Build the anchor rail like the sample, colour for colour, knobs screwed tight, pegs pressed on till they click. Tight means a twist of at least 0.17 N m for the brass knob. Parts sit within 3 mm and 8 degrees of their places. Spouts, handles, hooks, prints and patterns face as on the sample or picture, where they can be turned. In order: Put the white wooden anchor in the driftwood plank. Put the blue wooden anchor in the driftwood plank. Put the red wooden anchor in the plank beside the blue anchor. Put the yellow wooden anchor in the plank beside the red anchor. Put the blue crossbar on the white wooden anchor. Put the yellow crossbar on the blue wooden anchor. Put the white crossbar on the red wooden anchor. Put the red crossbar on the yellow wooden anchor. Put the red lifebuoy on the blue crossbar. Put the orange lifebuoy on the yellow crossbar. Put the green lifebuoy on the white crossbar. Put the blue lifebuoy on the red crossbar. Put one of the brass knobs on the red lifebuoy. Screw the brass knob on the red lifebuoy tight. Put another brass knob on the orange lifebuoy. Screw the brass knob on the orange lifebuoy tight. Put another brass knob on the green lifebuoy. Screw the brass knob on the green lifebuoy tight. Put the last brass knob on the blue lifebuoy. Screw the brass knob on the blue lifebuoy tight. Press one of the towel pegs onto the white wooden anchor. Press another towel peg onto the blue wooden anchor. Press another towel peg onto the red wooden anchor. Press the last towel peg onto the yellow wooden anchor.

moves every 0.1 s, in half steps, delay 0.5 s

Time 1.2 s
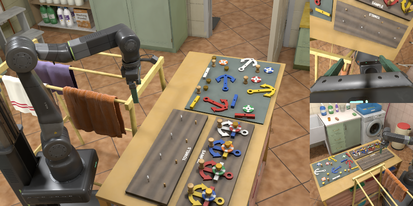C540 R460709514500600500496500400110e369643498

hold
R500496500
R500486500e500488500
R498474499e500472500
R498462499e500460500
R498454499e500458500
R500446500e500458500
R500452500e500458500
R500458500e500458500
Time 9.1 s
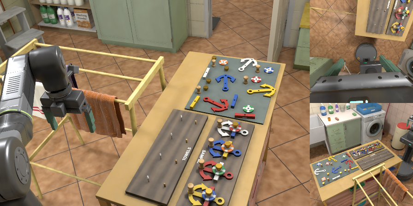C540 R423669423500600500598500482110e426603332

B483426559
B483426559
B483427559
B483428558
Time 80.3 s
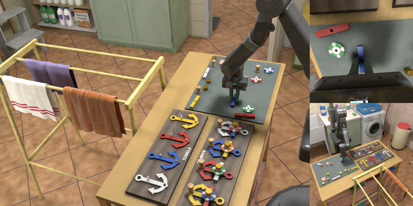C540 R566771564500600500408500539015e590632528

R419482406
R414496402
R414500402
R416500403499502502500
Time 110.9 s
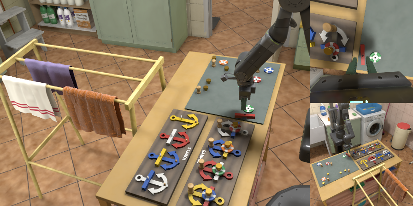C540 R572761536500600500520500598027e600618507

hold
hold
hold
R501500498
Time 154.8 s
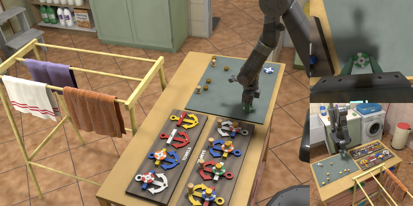C540 R580776549500600500541500591049e591629523

R502482501
R500462500
R490434492
R475416486
R446420474500504500500
R418438462
R395466450498506499500
R384486446498506499500
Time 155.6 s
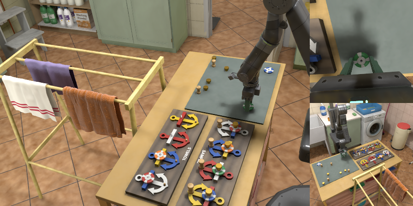C540 R580770549499600500541500591049e594626521

R380498444500506500500
R380500444499506502500
R380500444499506502500
R380498444499506502500
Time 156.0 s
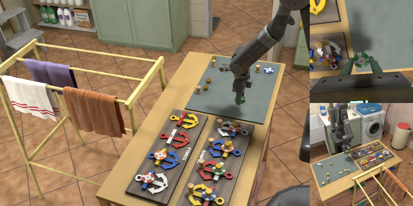C540 R566755543500600501543500590049e601618510

R382498445499506502500
R382500445499506502500
R382500445499506502500
R382502445499506502500
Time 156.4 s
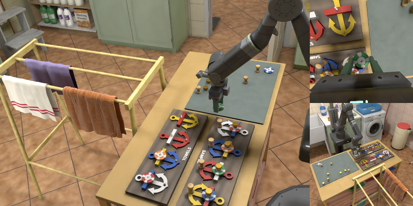C540 R539754531500600500547500588049e590623502

R392510451500506500500
R409520458500506500500
R440530472499504502500
R471534486
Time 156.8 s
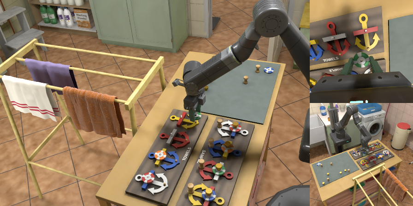C540 R513754520500600500551500586049e578631496

R493526497
R502514501
R504506501
hold
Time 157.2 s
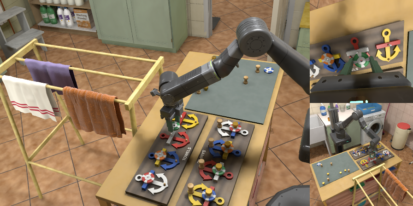C540 R490758510501600500555499584049e565645491

hold
hold
hold
R502500501
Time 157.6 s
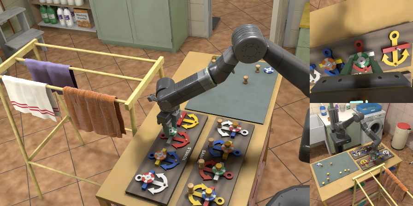C540 R488763509500600500555500583049e561650490

R502502501
R502506501
R504508501
R504508501
R502508501
R502508501
R502506501
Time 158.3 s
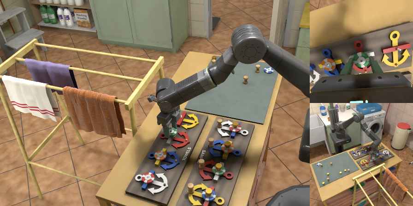C540 R488763509500600500555500583049e561650490

R502506501
R502508501
R502508501
R504506501500500500510
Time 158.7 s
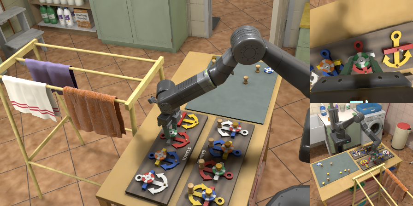C540 R488766509500600500555500583049e560651490

R504502501500500500509
hold
hold
hold
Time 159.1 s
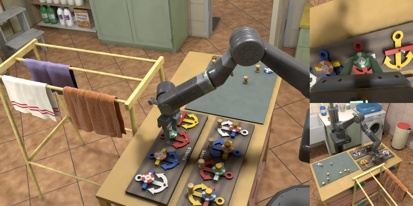C540 R488768509500600500555500583049e559653490

hold
hold
hold
hold
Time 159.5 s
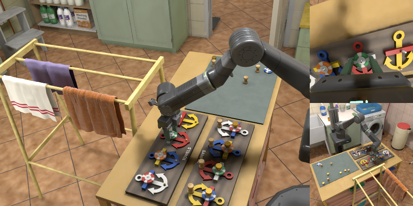C540 R488769509500600500555500583057e559653490

hold
R502482501
R504464501
R512448509
R526446521500502500504
R553456545
R579472567500502500500
R595484582500504500500
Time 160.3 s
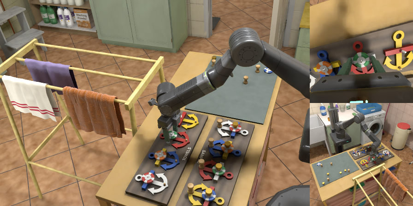C540 R488768509500600500555500583058e559652490

R601494587500504500500
R603498588500504500500
R603498588500504500500
R603498588500504500500
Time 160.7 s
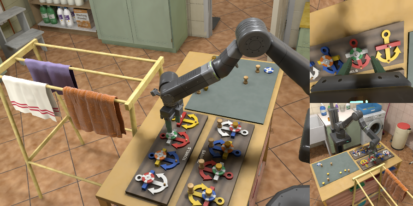C540 R494758514500600500556500583062e566644492

R603500588501504498500
R601500587501504498500
R601498587500504500500
R601498587502504501500
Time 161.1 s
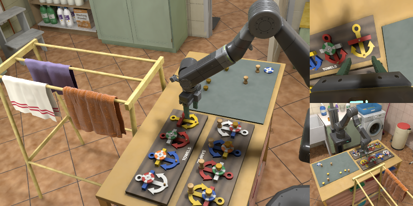C540 R515756532500600500558500581062e576634502

R603498588503504499500
R601498587501504498500
R601500587501504498500
R601500587501504498500
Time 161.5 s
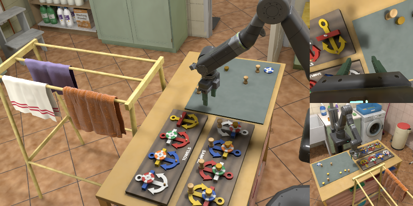C540 R537756551500600499560501580062e586628513

R601498587500504500500
R601498587502504501500
R602500585503504499500
R602500585501504498500
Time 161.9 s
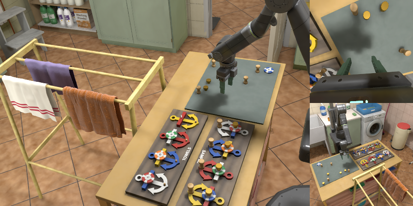C540 R560756569500600500563501578062e597625524

R601500587
R601498587501504498500
R598500584503504499500
R592506577502504501500
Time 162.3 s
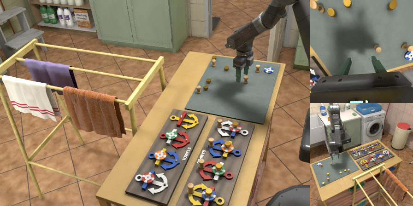C540 R582756588499600499565501576062e607625535

R581512568
R555524545501502498500
R530530522
R510524508
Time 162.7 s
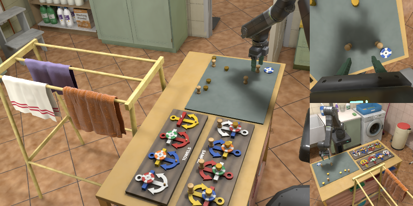C540 R604756607500600499567501574062e618628547

R502512501
hold
R500500496
hold
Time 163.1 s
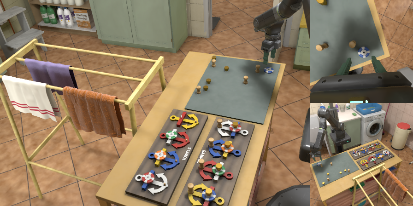C540 R621759621499600499569501573062e626634557

hold
hold
hold
R500498496
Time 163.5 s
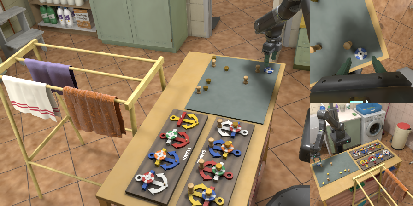C540 R622763622500600500569500573062e626636560

hold
R500498496
hold
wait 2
R501512498
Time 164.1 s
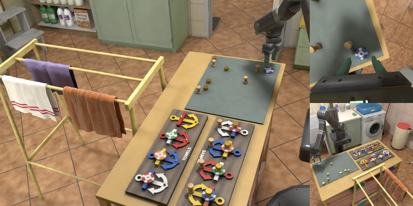C540 R622763622500600500569500573062e626636559

R500530500
R501544498
R501548498
R501542498
R501528498
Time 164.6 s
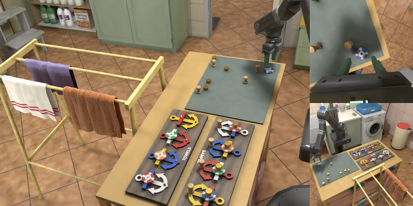C540 R622763622500600500569500573062e626636559

R500514496
hold
R501498498
R503496499500500500481
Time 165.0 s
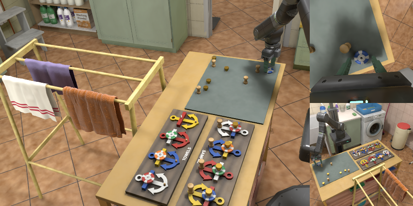C540 R622773622500600500569500573062e624641564

hold
R501498498
hold
hold
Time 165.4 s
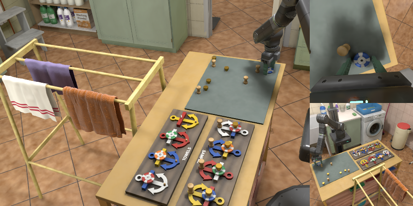C540 R622776622500600500569500573062e623643566

hold
R501498498502500501493
R501498498502500501504
hold
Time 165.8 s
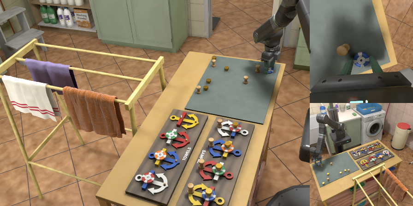C540 R622776622500600500569500573050e624643566

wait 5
R499482497
R499464497
R501440496
R498426493
R481428484
R457444466498498499500
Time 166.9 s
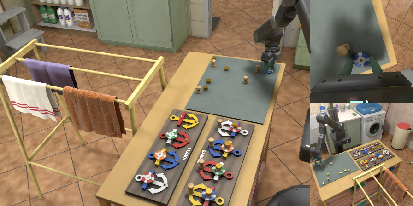C540 R622776622500600500569500573050e624643566

R429464446498496499500
R407480429500494500500
R397492423500492500500
R396496421499492502500
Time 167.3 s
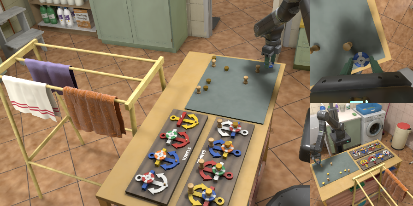C540 R622764622500600500569500573050e625636560

R395498422499494502500
R396498421500494500500
R394500420500494500500
R394500420499494502500
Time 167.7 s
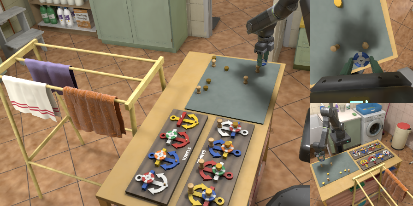C540 R607756612500600500567500574050e619629549

R396498421499494502500
R396498421499492502500
R396498421499492502500
R396498421499494502500
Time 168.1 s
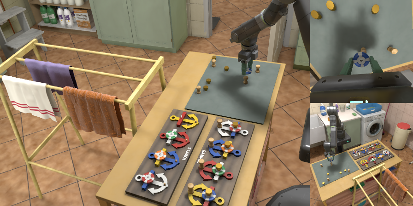C540 R584756595501600500563500578050e608627539

R396498421500494500500
R395498422500494500500
R395500422499494502500
R395498422499494502500
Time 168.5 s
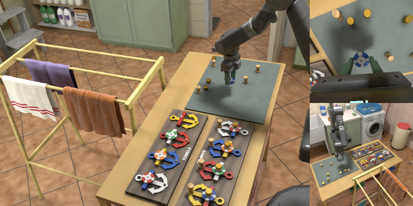C540 R561756579500600500559500581050e597628529

R395498422499492502500
R397500423499492502500
R405508429500494500500
R419514438500496500500
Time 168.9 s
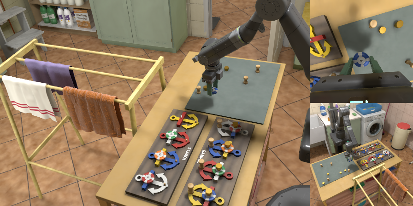C540 R538756562501600500555499584050e586631519

R445524459499496502500
R474530479
R491524494
R500514500
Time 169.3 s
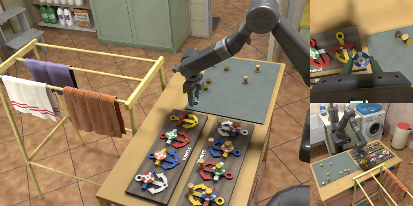C540 R514756546500600500550500586050e575637510

R502504501
hold
hold
hold
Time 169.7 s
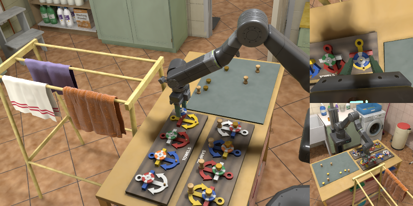C540 R501761537500600500548500588050e567645505

hold
R504498501
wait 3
R502500501
hold
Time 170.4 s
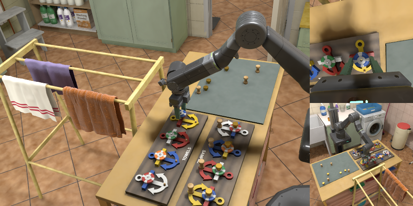C540 R501763537500600500548500588050e566646505

R502504501
R502506501
R502508501
R502508501
R503508499
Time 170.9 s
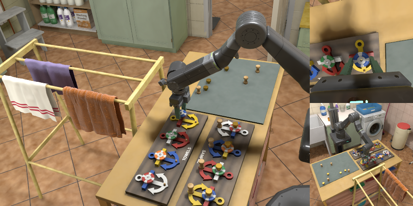C540 R501763537500600500548500588050e566646505

R503508499
R503508499
R502508501
R502508501
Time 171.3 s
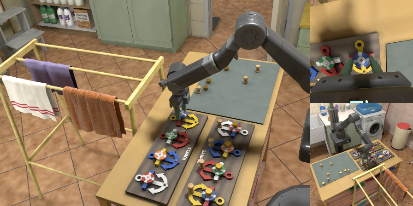C540 R501765537500600500548500588050e565647505

R502508501
R503506499500500500510
R503502499500500500508
hold
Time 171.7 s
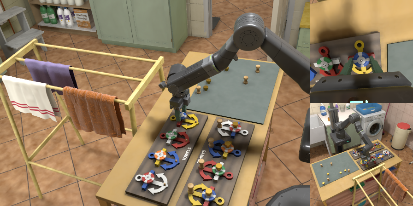C540 R501767537500600500548500588050e565648505

hold
hold
R502498501
hold
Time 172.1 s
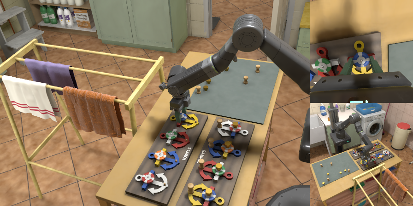C540 R501769537500600500548500588050e564649506

hold
R502484501
R502468501
R508452507500494500500
R514448520500486500479
R530456548500466500500
R546468576500448500500
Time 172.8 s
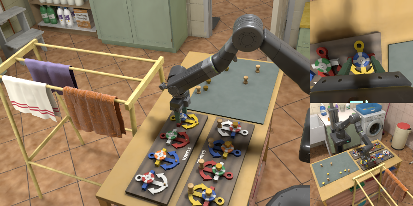C540 R501769537500600500548500588058e564649506

R557482595500434500500
R564494605500426500500
R565498607500424500500
R565498607500424500500
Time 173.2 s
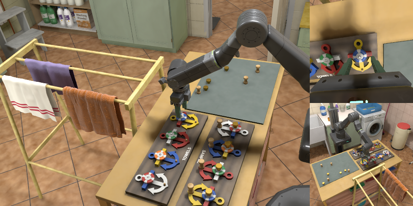C540 R502760539500600500544500590058e568644506

R565498607502424501500
R564502606502424501500
R557506595501430498500
R550514582501442498500
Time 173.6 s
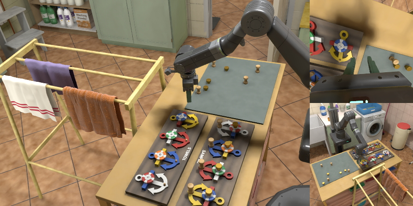C540 R514756558500600500499500600037e574640516

R533524554502460501500
R518530526502480501500
R506522507502492501500
R503512499
